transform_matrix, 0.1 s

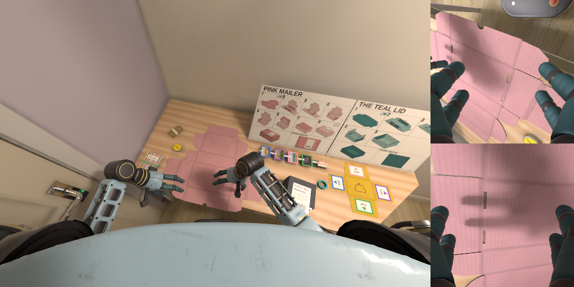R 323 -63 71, 0 25 -97, 12 96 25, 112, tips 19 -66 131, 19 66 131, -19 66 131, -19 -66 131. L 286 179 127, 0 -50 -87, 0 87 -50, 79, tips 19 47 131, 19 -49 131, -19 -49 131, -19 49 131. Base. Head 0 60. Camera 118 1 775, 50 0 -87, 0 -100 0
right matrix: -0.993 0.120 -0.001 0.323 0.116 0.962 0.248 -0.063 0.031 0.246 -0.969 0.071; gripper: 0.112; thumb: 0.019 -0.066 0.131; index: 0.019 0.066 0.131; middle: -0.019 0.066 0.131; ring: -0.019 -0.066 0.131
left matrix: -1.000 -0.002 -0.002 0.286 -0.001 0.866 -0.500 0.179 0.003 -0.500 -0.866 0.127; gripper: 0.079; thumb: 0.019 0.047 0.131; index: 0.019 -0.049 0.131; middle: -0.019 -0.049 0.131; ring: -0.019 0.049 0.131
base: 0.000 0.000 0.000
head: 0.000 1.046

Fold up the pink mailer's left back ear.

right matrix: -0.978 0.207 0.002 0.351 0.207 0.977 0.045 -0.017 0.007 0.044 -0.999 0.033
left matrix: -1.000 -0.002 -0.002 0.286 -0.001 0.866 -0.501 0.179 0.003 -0.501 -0.866 0.127; gripper: 0.059; thumb: 0.019 0.034 0.117; index: 0.019 -0.036 0.119; middle: -0.019 -0.036 0.119; ring: -0.019 0.036 0.119
